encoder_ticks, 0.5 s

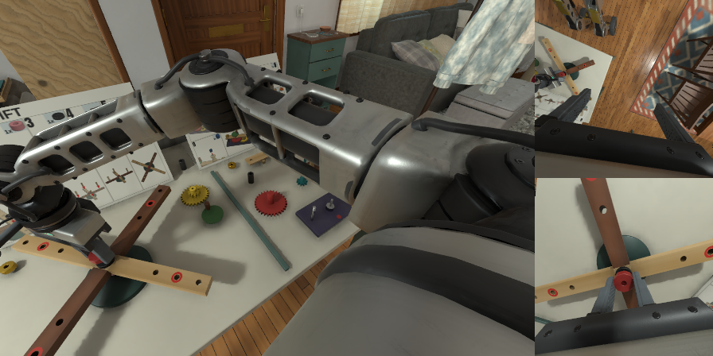R joints 91 4 -107 71 -83 75 -54, 479 24 97, 0 -1 -100, 87 50 0, 31. L joints -4 143 20 67 139 -116 1, 340 406 546, 0 0 -100, 0 100 0, 110. Torso joints 424. Base. Head -45 44. Camera 99 -58 501, 51 -51 -69, -71 -71 0
3089,2088,832,2853,1105,2901,1434,31,2001,3673,2273,2814,3629,733,2060,110,424,0,0,2048,1537,2545

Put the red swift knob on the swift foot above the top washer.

3089,2089,825,2855,1108,2893,1696,0,2001,3673,2273,2813,3630,733,2060,110,424,0,0,2048,1539,2545
